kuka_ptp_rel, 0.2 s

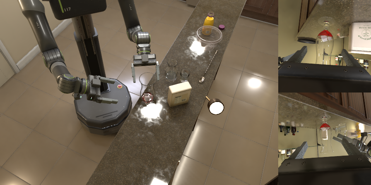R joints 44 -1 70 60 -84 -61, 643 39 1161, 13 87 -47, -99 14 0, 105. L joints 12 9 116 16 -65 -5, 599 213 1129, 86 -21 -47, 23 97 0, 105. Torso joints 905. Camera 1311 -35 2038, -57 17 -80, 31 95 -2

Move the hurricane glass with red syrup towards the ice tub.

L: PTP_REL {A1 0.53, A2 -0.25, A3 -1.26, A4 -0.13, A5 0.68, A6 -0.29}
